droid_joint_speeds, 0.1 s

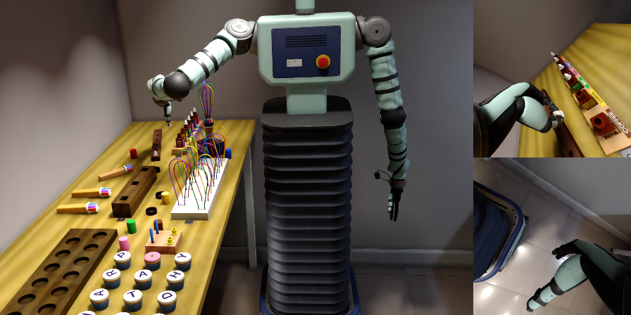R joints -11 13 0 45 34 -51 17, 55 -335 555, -67 24 -70, 64 -27 -71, 81, tips 13 -10 103, 18 89 104, 3 90 105. L joints -55 42 36 114 86 -52 -5, 140 560 943, 0 0 -100, -99 -16 0, 2, tips 13 -29 104, 14 -49 104, 6 -37 53. Torso joints 370. Base. Camera -1852 30 1588, 92 12 -37, 10 -99 -6

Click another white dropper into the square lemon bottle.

[0.02, 0.00, 0.00, -0.05, 0.00, 0.03, -0.02, 0.00, 0.000, 0.000, 0.000, 0.000, 0.000, 0.000, 0.000, 0.000, 0.000, 0.20, 0.10, -0.30, 0.22, -0.15, -0.07, -0.08, 1.00, 0.000, 0.000, 0.000, 0.000, 0.000, 0.000, 0.000, 0.000, 0.000, 0.004, 0.000, 0.000, 0.00]
